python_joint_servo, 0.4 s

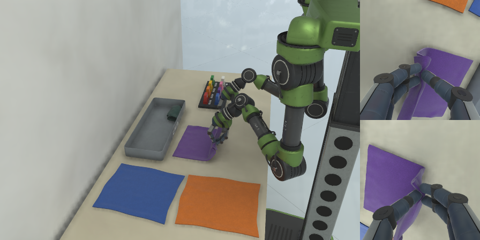R joints 2 -19 131 29 -68 145, 426 -166 124, 18 11 -98, -82 -53 -21, 0, tips 0 -6 147, 12 8 147, -12 8 148. L joints -45 -12 123 -46 -85 -122, 398 50 109, 20 7 -98, 92 33 21, 0, tips 0 10 146, 12 -6 148, -12 -6 147. Torso joints 658. Base. Camera 5 1274 1080, 36 -75 -55, -91 -40 -4
right.servo_j([0.031, -0.324, 2.284, 0.502, -1.193, 2.538])
right.gripper.move(0.000)
right.move_thumb(0.000, -0.006, 0.147)
right.move_index(0.012, 0.008, 0.147)
right.move_middle(-0.012, 0.008, 0.148)
left.servo_j([-0.791, -0.201, 2.140, -0.803, -1.482, -2.122])
left.gripper.move(0.000)
left.move_thumb(0.000, 0.010, 0.146)
left.move_index(0.012, -0.006, 0.148)
left.move_middle(-0.012, -0.006, 0.147)
torso.move(0.658)
base.move(0.000, 0.000, 0.000)

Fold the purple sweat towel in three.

right.servo_j([0.029, -0.322, 2.277, 0.499, -1.189, 2.538])
right.move_thumb(0.000, 0.011, 0.138)
right.move_index(0.012, -0.005, 0.142)
right.move_middle(-0.012, -0.004, 0.142)
left.servo_j([-0.788, -0.202, 2.134, -0.800, -1.477, -2.118])
left.move_thumb(0.000, -0.005, 0.139)
left.move_index(0.012, 0.006, 0.142)
left.move_middle(-0.012, 0.006, 0.142)
